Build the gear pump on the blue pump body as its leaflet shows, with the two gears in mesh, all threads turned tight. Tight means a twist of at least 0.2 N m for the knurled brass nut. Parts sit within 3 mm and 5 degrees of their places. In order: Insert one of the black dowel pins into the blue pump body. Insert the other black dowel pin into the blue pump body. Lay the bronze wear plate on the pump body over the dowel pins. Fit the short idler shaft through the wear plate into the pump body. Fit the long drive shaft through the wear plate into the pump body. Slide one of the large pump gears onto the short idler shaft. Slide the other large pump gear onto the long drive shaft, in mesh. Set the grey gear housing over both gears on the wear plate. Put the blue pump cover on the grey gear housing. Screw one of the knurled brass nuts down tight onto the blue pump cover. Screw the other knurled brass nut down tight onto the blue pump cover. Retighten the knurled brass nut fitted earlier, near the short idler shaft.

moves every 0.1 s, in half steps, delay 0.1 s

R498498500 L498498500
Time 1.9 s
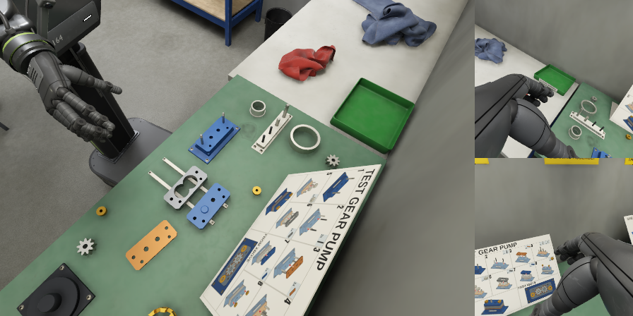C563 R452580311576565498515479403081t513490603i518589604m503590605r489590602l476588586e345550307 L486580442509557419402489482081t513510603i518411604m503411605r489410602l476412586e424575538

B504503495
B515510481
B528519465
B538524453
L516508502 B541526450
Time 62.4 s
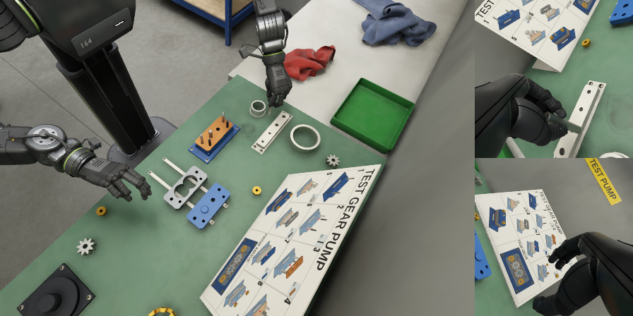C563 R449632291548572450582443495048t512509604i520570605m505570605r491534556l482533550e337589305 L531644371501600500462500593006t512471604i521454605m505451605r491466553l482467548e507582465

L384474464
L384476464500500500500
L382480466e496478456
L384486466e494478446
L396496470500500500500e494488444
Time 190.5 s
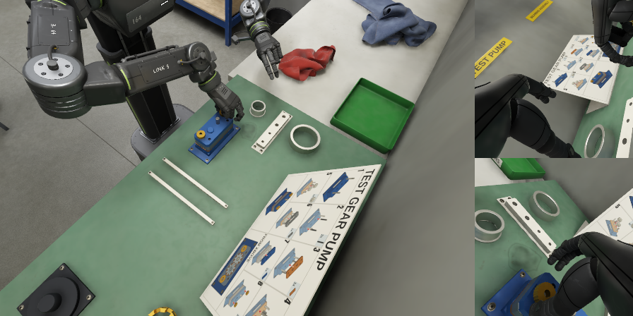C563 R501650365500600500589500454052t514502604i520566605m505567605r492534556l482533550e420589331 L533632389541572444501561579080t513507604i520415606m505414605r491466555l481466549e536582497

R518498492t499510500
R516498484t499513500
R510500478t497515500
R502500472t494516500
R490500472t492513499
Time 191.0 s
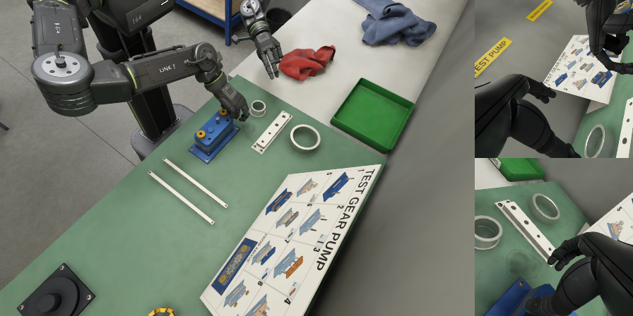C563 R505650364500600500589500454048t519507605i520566605m505567605r492534556l482533550e423589332 L533632390541572444501561579080t513507604i520415606m505414605r491466555l481466549e536582497

R480500476t490510499
R472500486t489503499
R470500498t491497500
R474500508t493493500
R480500518t497492501
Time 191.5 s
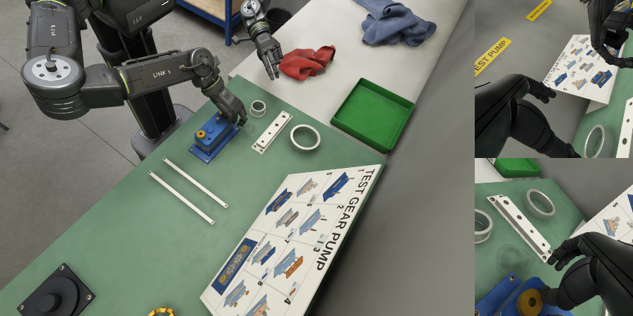C563 R502650360500600500589500454031t510523603i520566605m505567605r492534556l482533550e418589330 L533632389541572444501561579080t513507604i520415606m505414605r491466555l481466549e536582497

R490500522t500491501
R494500524t503490501
Rt506490501
Rt508493501
R500498508t511495501
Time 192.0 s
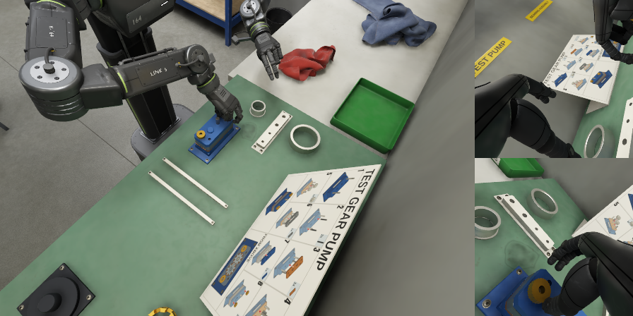C563 R499651363500600500589500454042t503513603i520566605m505567605r492534556l482533550e418590330 L532632389541572444501561579080t513507604i520415606m505414605r491466555l481466549e536582497

Rt512498501
Rt509502501
R500498502t505500501i500498500m500499501
R494498506500490500500t501503500i500499500m500500501
R486498510500476500500t500512499i499496499m500496499r500500499l500500499e482492494
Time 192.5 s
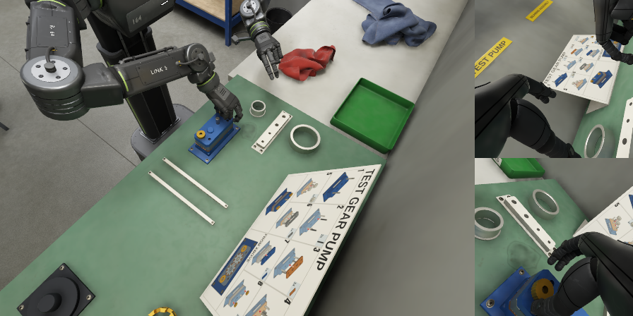C563 R499650364500600500589500454049t513505605i520566605m505567605r492534556l482533550e419590330 L533632389541572444501561579080t513507604i520415606m505414605r491466555l481466549e536582497

R480498514500464500500t500522498i499492499m500492498r500500497l500500498e470492490
R476498514500458498500t501528495i499488498m500488497e462490492
R480498510500434500500m500492498r500500498l501500498e460482492
R488500506502404502500t499497500i501505501m500504501r500500502l500500502
R496498502502384502500t499491501i501507501m500507502r500500502l500500501
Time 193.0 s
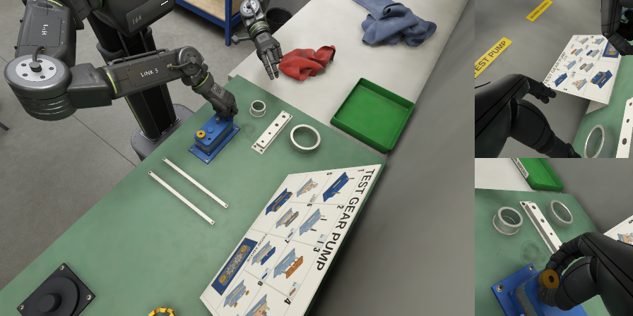C563 R496651367500600500598500479020t514524603i519556604m505556603r492534553l482533548e413588329 L532632389541572444501561579080t513507604i520415606m505414605r491466555l481466549e536582497

R498498500502382498500t498489501i501506501m500506502l500500502
R500492496502402494500t499502501i500497501m500502501r500500501
R502492498502438494500i500496500
Rt500506500i500494500
Rt500506500i500494500
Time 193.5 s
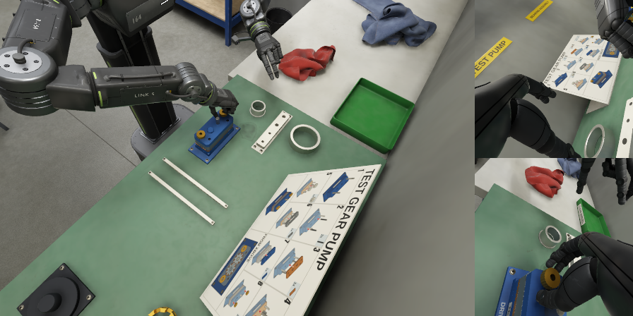C563 R495650366500600499586500550030t512519605i520560606m505563605r492534556l482533550e410584328 L533632389541572444501561579080t513507604i520415606m505414605r491466555l481466549e536581497

Rt500505500i500495500
Rt500504500i500498500
Rt501507498i499495499m500496499r500500499
Rt502517494i498490497m500491498r500500497l500500498
Rt503525489i498485495m500487496
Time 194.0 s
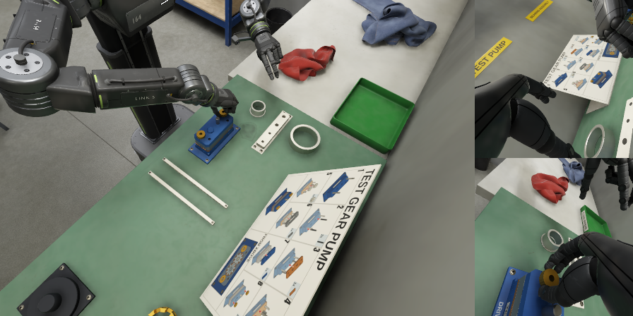C563 R495650366500600500584500554022t512524605i520556606m505561605r492534555l482533550e410584328 L533632389541572444501561579080t513507604i520415606m505414605r491466555l481466549e536581497

Rt503524490m500491497l501500498
Rt504525490i498483494m500491497r500500498l501501498
Rr500500498
R500498502500508500500m500492497r500500498l500500498
R500498502500524500500r500500498l500500498
R500498502500540500500
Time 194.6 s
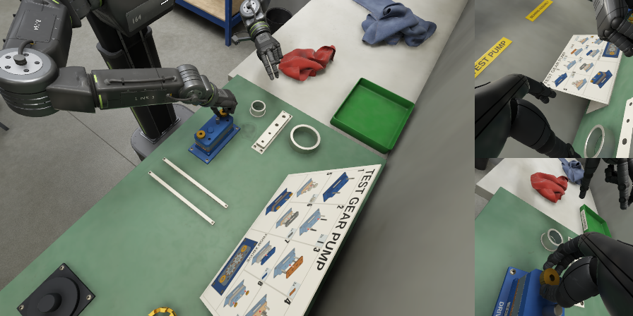C563 R495650366500600500586500552017t512526604i522554605m505556604r492534551l482533546e410584328 L533632389541572444501561579080t513507604i520415606m505414605r491466555l481466549e536581497

R500498502500548500500r500500498l500500498
R500498502500552500500
R500498502500552500500
R500498502500554498500t507525490r500501499l500501499
R500498502500554498500e510508502
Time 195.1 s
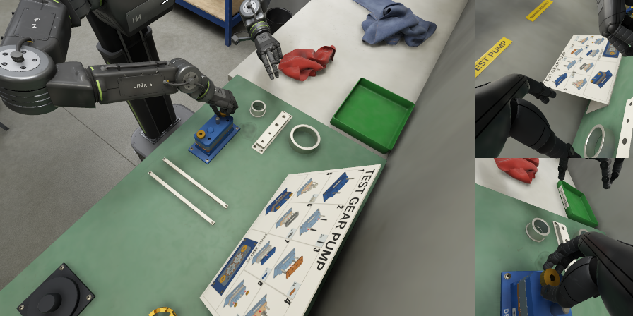C563 R495650367500600500598500520017t510526604i522554605m505557604r492534549l482534544e409583328 L533632389541572444501561579080t513507604i520415606m505414605r491466555l481466549e536581497

R502498502500554498500
R502498502500552500500
R502498502500552500500t509526489r499501499l500501500
R502498502500554500500
R502498502500554500500
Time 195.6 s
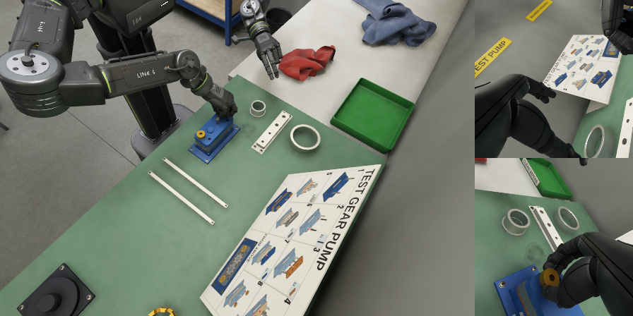C563 R495650367500600500598500481017t509526604i522553605m506556604r491535547l482535543e412586329 L532632389541572444501561579080t513507604i520415606m505414605r491466555l481466549e536582497

R502498502500554500500t512526489r500501499
R502498502500546500500
hold
hold
hold
